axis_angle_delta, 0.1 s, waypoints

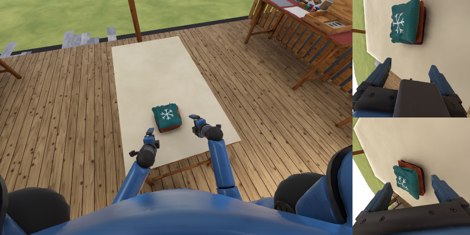R 517 -129 174, 67 28 -69, -65 -23 -72, 91. L 440 113 171, 74 -1 -67, -67 -9 -74, 92. Base. Head -3 57. Camera 100 -3 907, 54 -3 -84, -5 -100 0

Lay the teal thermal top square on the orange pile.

right position: -0.2 -0.9 0.9; rotation: -0.58 0.75 -0.32 2.3; gripper: 9.4
left position: -0.9 0.9 0.9; rotation: 0.33 0.90 0.29 2.1
base: 0.0 0.0 0.0
head: -0.1 0.0
